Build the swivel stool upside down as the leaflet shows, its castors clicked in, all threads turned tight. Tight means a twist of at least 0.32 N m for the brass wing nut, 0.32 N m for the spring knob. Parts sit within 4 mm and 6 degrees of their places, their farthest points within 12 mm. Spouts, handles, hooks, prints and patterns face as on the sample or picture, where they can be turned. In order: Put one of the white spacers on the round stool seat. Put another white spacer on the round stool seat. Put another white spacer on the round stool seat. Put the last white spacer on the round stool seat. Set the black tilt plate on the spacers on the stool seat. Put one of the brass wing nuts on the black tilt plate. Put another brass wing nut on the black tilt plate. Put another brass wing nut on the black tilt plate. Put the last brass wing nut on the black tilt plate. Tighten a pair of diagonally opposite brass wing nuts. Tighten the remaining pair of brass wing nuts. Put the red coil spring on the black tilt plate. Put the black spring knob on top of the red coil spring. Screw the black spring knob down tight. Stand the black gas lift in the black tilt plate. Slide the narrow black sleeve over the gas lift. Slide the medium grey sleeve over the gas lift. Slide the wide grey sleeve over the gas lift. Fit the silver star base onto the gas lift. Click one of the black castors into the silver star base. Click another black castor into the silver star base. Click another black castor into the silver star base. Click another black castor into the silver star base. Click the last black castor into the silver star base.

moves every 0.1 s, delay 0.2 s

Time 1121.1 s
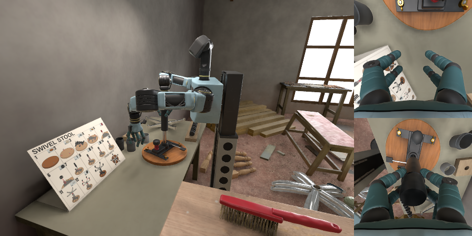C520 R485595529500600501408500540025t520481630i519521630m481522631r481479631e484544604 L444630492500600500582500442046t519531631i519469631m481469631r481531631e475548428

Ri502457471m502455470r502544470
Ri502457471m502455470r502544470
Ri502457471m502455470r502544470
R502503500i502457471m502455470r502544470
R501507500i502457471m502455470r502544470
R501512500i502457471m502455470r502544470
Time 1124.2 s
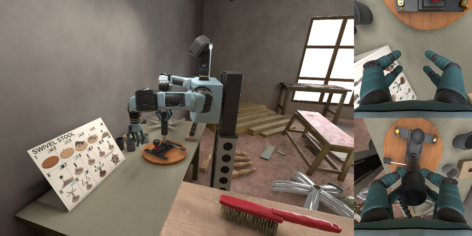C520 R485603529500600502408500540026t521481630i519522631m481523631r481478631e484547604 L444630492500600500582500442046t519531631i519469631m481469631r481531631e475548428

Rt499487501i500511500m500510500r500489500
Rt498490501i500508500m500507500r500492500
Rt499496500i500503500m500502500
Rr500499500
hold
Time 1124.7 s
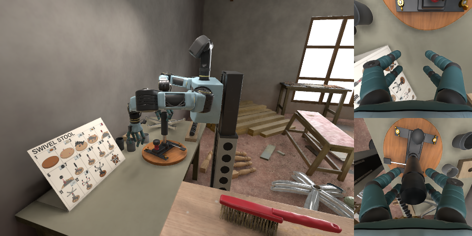C520 R485602529500600502408500540050t520467631i519533631m481534631r481467631e484547604 L444630492500600500582500442046t519531631i519469631m481469631r481531631e475548428

R501496500
R501490500
R501479500
R501466500
R496458503
R488456508
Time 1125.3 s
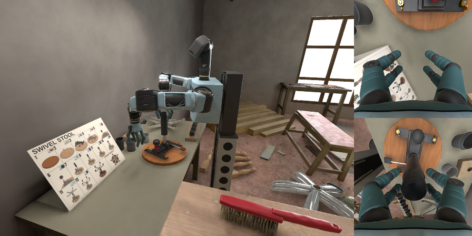C520 R485600529500600502408500540051t519466631i519534631m481534631r481466631e484545604 L444630492500600500582500442046t519531631i519469631m481469631r481531631e475548428

R473464517
R456475528
R443486536499500500500
R435494542e512506522
R435501542e509505516
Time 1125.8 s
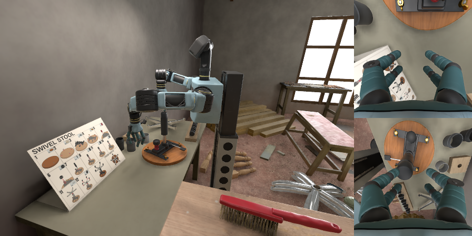C520 R478585533500600501408500540051t519466631i519534631m481534631r481466631e487541607 L444630492500600500582500442046t519531631i519469631m481469631r481531631e475548428

R439507539
R450510532
R464511523
R478509515500500502500
hold
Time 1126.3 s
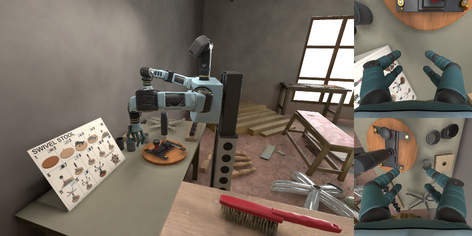C520 R453585548501600500409501540051t519466631i519534631m481534631r481466631e490543614 L444630493500600500582500442046t519531631i519469631m481469631r481531631e475548428

hold
hold
hold
hold
B500503493
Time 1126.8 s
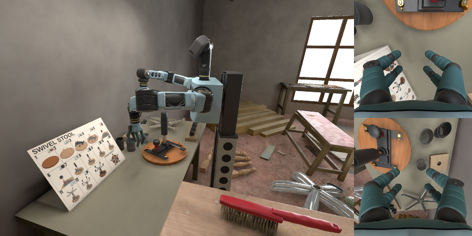C520 R448587552500600500408500540051t519466631i519534631m481534631r481466631e491544615 L444630493500600500582500442046t519531631i519469631m481469631r481531631e475548428

B499508482
B499513468
R501499498 B499518456
B499523446
B498527437
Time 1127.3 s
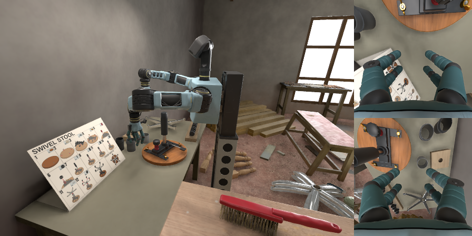C520 R450587556500600500411500546051t519466631i519534631m481534631r481466631e496544615 L443630496500600500578500437046t519531631i519469631m481469631r481531631e471548429

B498530430
B499532424
B499533422
B499533422
B499531425
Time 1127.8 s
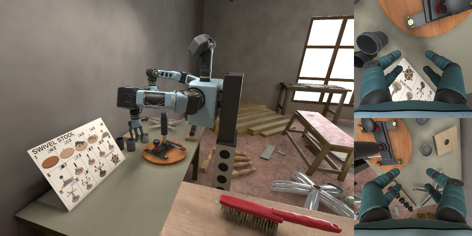C520 R463587566500600500426500567051t519466631i519534631m481534631r481466631e520544613 L440630510500600500560500420046t519531631i519469631m481469631r481531631e452548438

B499529429
B499527436
B499524445
B499519455
B499513467
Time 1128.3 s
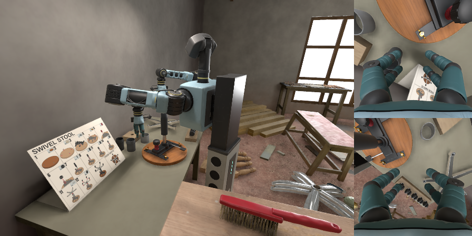C520 R478587573500600500445500584051t519466631i519534631m481534631r481466631e546544603 L442630526500600500537500407046t519531631i519469631m481469631r481531631e434548453

B499508480
hold
hold
hold
hold
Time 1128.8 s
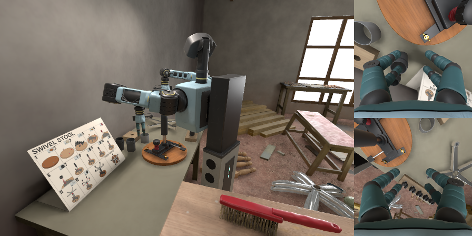C520 R483587575500600500453500588051t519466631i519534631m481534631r481466631e555544598 L443630530500600500529500404046t519531631i519469631m481469631r481531631e428548460

hold
L496497500500502504500t500501500i500499500m500499500r500501500
L491495502501505510500t500504500i500496500m500496500r500504500
L481491506501510519500
L472488509500514528500t500506500i500494500m500494500r500506500
L464487511499517535500m500495500r500505500
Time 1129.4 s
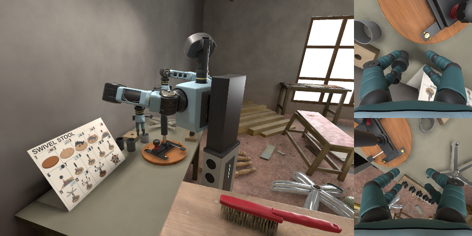C520 R483587575500600500452500588051t519466631i519534631m481534631r481466631e555544598 L442630531497600500527501404048t519532631i519468631m481468631r481532631e429547461

L459489512497518538500t500505500i500494500m500494500r500506500
L458494513496518539500t500505500i500495500m500495500r500505500
L459499512495516538500t500505500i500495500m500495500r500505500
L467504510495513532500
L476506507496509525500
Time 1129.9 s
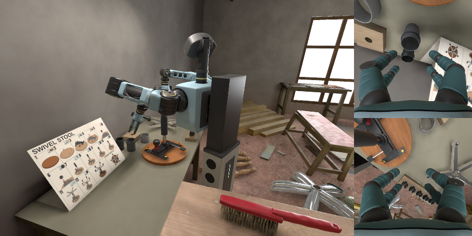C520 R483587575500600500452500588051t519466631i519534631m481534631r481466631e555544598 L427626535455589504504506400063t519540631i519461631m481461631r481539631e432542468

L484506504497506515500
L489505502
L492503500
L494502500
hold
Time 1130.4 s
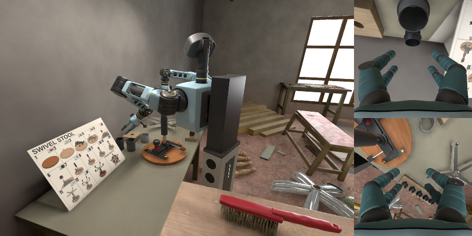C520 R483587575500600500452500588051t519466631i519534631m481534631r481466631e555544598 L416628538430571507490500401069t519543631i519458631m481458631r481542631e435543476

L498501499
L499500499
hold
hold
hold
